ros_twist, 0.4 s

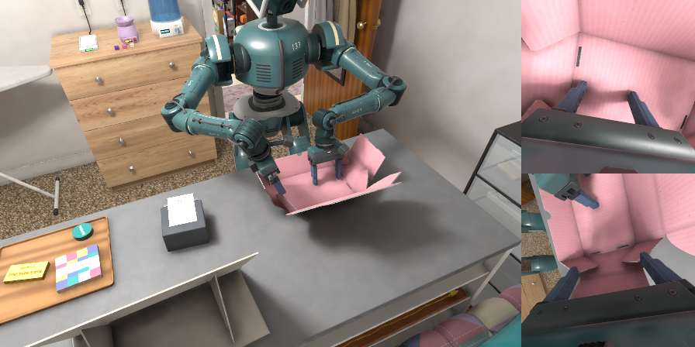R 523 -141 110, -14 35 -92, 99 8 -12, 110. L 483 55 17, 27 2 -96, 7 -100 0, 75. Base. Camera 1260 -352 805, -73 17 -66, 25 97 -3

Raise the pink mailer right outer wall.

right_twist: {linear: {x: 0.000, y: 0.000, z: 0.003}, angular: {x: 0.00, y: -0.01, z: 0.01}}
right_gripper: {position: 0.110}
left_twist: {linear: {x: 0.010, y: -0.001, z: 0.076}, angular: {x: 0.01, y: -0.05, z: 0.00}}
left_gripper: {position: 0.075}
cmd_vel: {linear: {x: 0.000, y: 0.000}, angular: {z: 0.000}}
